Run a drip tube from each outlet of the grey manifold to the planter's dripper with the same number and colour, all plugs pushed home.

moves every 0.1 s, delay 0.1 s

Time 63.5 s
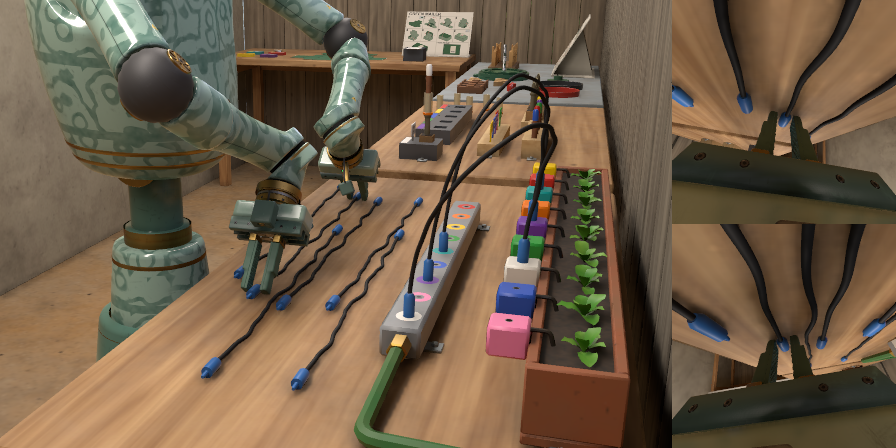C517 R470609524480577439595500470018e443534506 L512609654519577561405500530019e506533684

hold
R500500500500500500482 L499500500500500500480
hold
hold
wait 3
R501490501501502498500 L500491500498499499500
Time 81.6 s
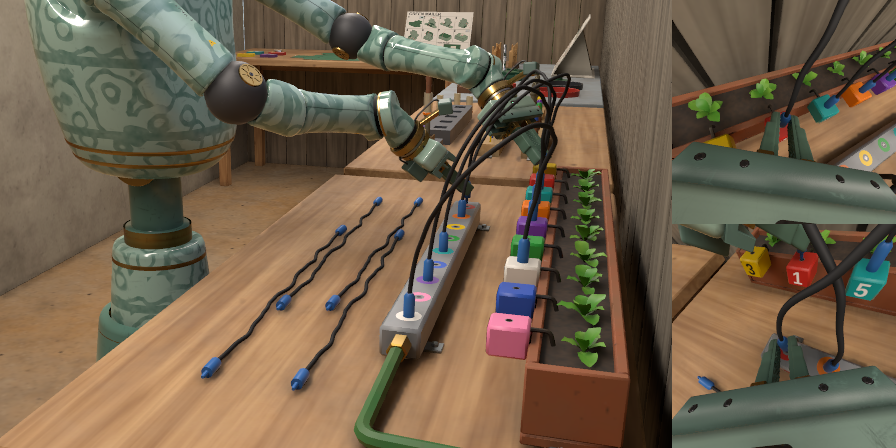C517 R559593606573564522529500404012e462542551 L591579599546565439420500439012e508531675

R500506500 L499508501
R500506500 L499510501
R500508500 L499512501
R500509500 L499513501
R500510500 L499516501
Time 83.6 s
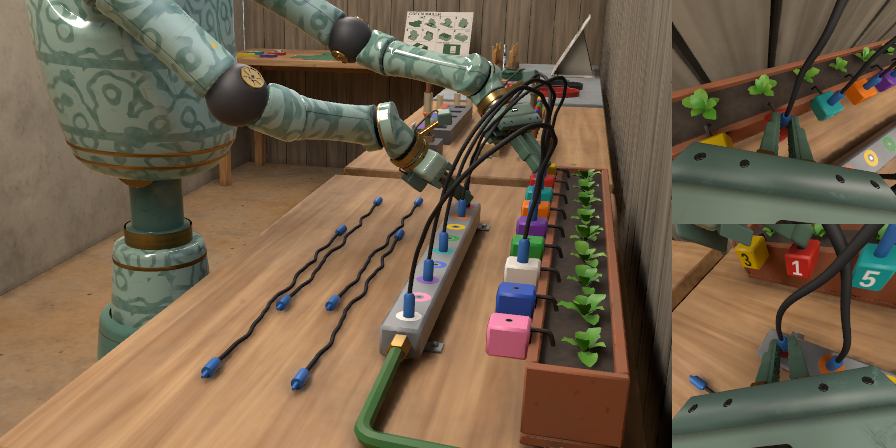C517 R559597606573564523529500404012e462543552 L591582599546565439420500440012e508532674

R499498500499500500516 L499498500500500500516
R499499500
L498499501
R498500500
R498499500 L498500502
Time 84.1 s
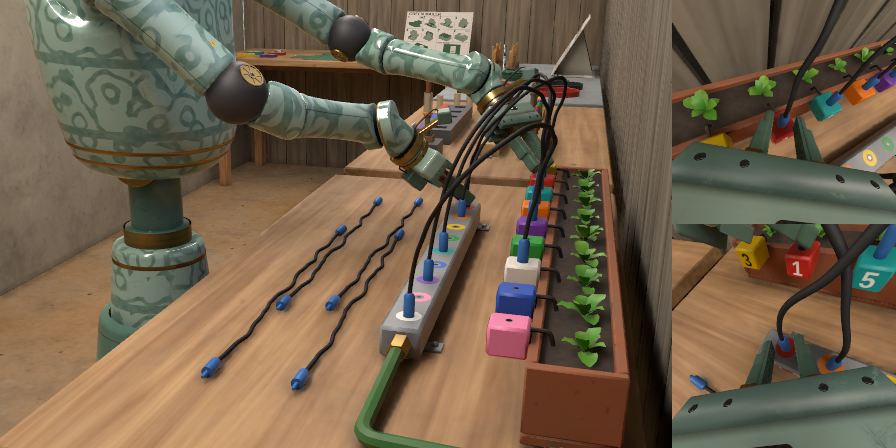C517 R559597606573564522529499404028e462542552 L591581600546565439420500440028e508531675

R496499498 L497498503
R489496496 L492495510
R481492495 L487491517
R472488493 L480485528
R466486490499499501500 L474481535
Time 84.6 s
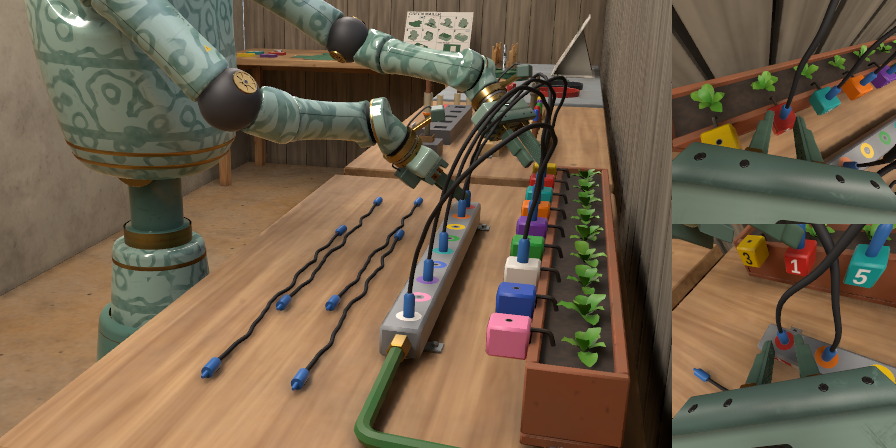C517 R553594605573564522529499404028e457546545 L587579605546565439420500440028e505533687

R464487487496497504500 L470480538500500500500
R466488486493495507500e491497472 L469480538
R471490482491494509500 L470480538501500500500
R474492478490494511500 L472480537502501500500
R475495476490494512500 L474483534505503501500
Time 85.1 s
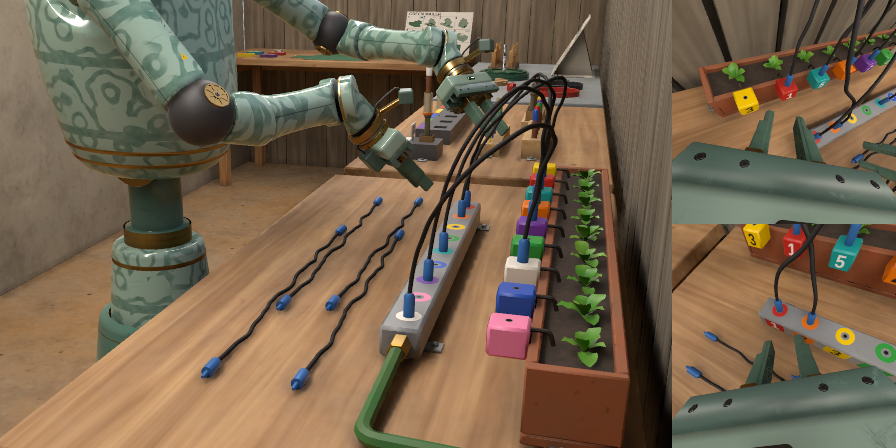C517 R536588597565573520536493407028e452545531 L572568625547565440421501439028e496528714

R477496475489493511500 L476484530508505502500
R478497474489493511500 L479487524512506503500
R479497473489493512500 L481490520515508504500
R479497472489493512500 L479496515517508504500
R479498473489493511500e503485483 L476501510517508504500
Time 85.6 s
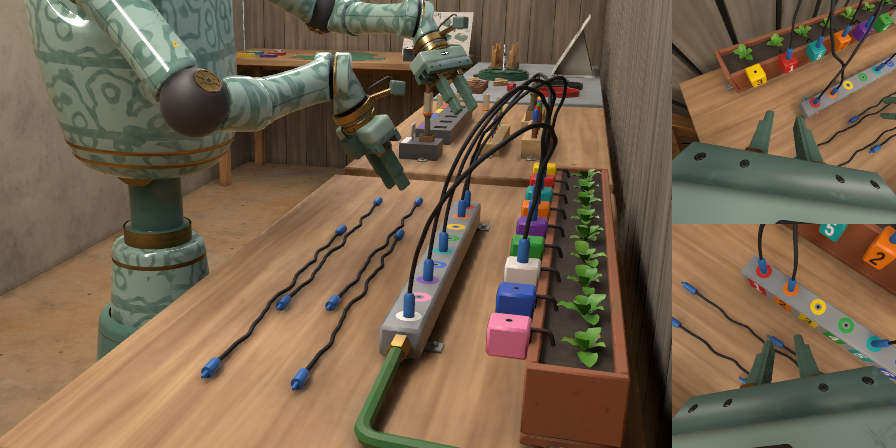C517 R524586583547588511550484415028e452540521 L560562639538578450415509448028e494518724

R479498473489493511500 L475505506517508504500
R480498472489494511500 L475507503517509504500
R480499472489494512500 L476509500518509504500
R480499472489493512497 L476511498518508504497
R481499472489493512500 L477512497517508503500
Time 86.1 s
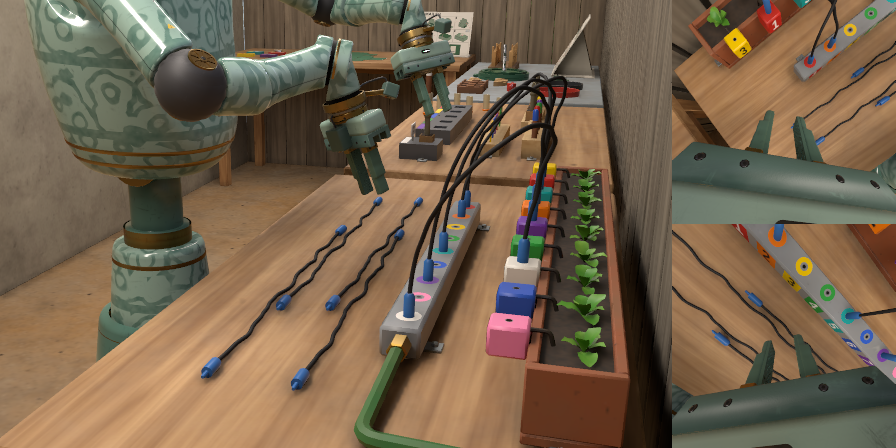C517 R513585569529596498563479425027e452533513 L547565641527592472408517466027e499516720

R480500472489494511500 L477512497517508503500
R481501472489494511500 L478513496518508504500
R481501472489493512500 L478514495518508504500
R481501472490493512500 L480515495517508504500
R481502472489493511496 L480516494517508504496
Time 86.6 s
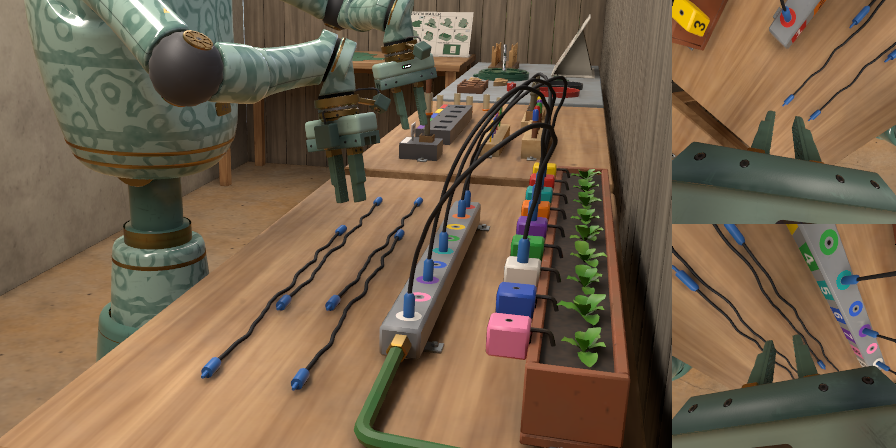C517 R504585555511598482576480438025e452527508 L536573640520598499403520485025e505519709

R482502472489494511500 L480517494517508504500
R482503473489494511500 L481516494517508503500
R482504473489494511500 L482517494517507503500
R482506473489493511500 L482519494517507503500
R482507473490493511500 L483520494517508504500
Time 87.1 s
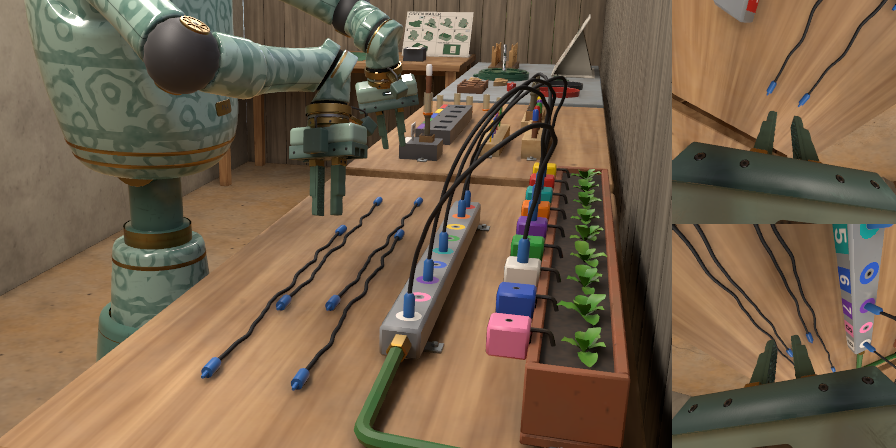C517 R495587542497594465585484450021e451524505 L527581637517596524401516503021e510521696

R483508474490493511497 L485520494517508504497
R484510475489494511500 L487521494517508504500
R485513476489494511500 L488522495517508503500
R488516481490494509500 L490521496515507503500
R490517486492495508500 L493519497512506503500
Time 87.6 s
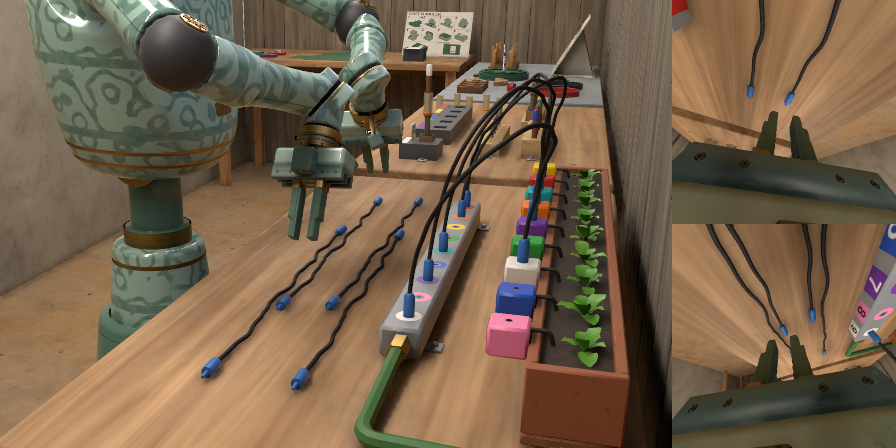C517 R486593527484582445593495465018e450525505 L519593634517583553403505523018e511526673

R494515492494496506500 L496515498509504502500
R497511496496497504500 L498511500506503501500
R499506499 L499506500
hold
R500500501
